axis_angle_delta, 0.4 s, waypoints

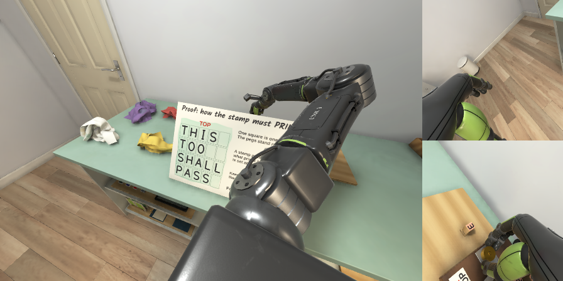R 196 -801 56, 0 0 -100, 52 -85 0, 22, tips 15 28 124, 24 65 126, 6 65 125, -10 41 66, -21 39 60. L 524 267 245, 0 0 -100, -100 0 0, 96, tips 15 12 123, 21 -106 124, 4 -106 125, -13 -107 122, -28 -104 102. Base. Head -60 40. Camera 62 -76 486, 38 -66 -65, -87 -50 0

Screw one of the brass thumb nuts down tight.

right position: 0.0 -0.1 0.0; rotation: -0.01 0.03 -1.00 15.1; gripper: 0.4; thumb: 0.1 0.5 -0.1; index: 0.0 -0.6 0.0; middle: 0.0 -0.4 -0.1; ring: 0.0 0.0 -0.1; little: 0.0 0.0 0.0
left position: 0.0 0.0 0.0; rotation: -0.63 0.76 -0.13 0.1
base: 0.0 0.0 0.0
head: 0.1 -0.1
